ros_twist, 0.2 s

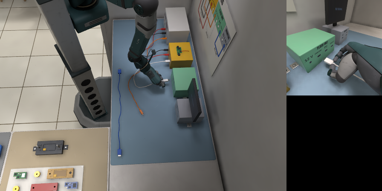R 282 -398 33, 58 -14 -80, -24 -97 0, 4, tips 18 33 107, 18 58 108, 7 45 63. Base. Camera -171 -873 1076, 26 39 -88, 85 -53 1

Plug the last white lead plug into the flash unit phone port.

twist: {linear: {x: 0.009, y: -0.004, z: 0.004}, angular: {x: 0.00, y: 0.00, z: 0.00}}
gripper: {position: 0.000}
thumb: {thumb_x: 0.000, thumb_y: 0.000, thumb_z: 0.000}
index: {index_x: 0.000, index_y: 0.000, index_z: 0.000}
middle: {middle_x: 0.000, middle_y: 0.000, middle_z: 0.000}
cmd_vel: {linear: {x: 0.000, y: 0.000}, angular: {z: 0.00}}
